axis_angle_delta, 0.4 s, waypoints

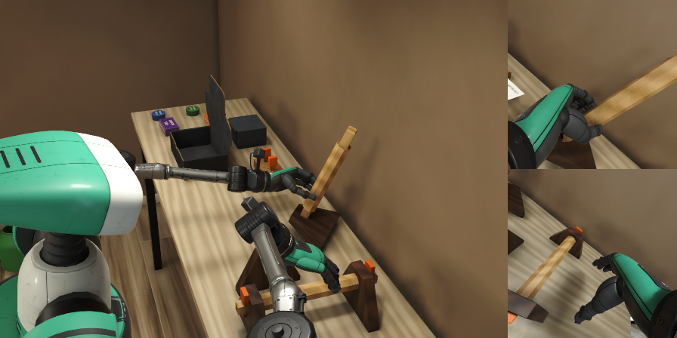R 492 20 203, 0 -1 -100, 100 0 0, 96, tips 15 -12 123, 21 106 124, 4 106 125, -13 107 122, -28 104 102. L 702 432 143, 69 -64 -34, -69 -72 -4, 32, tips 14 -22 124, 21 -68 125, 4 -69 125, -12 -69 122, -27 -65 109. Base. Camera 111 -814 1022, 27 82 -51, 95 -31 0

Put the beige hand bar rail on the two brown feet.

right position: 0.0 0.0 0.0
left position: -1.2 -3.8 0.5; rotation: 0.45 0.36 -0.81 24.8; gripper: 1.7; thumb: 0.4 -3.2 -1.0; index: -0.1 1.6 -0.5; middle: 0.0 0.7 -0.3; ring: 0.0 0.6 -0.2; little: 0.0 0.0 0.0
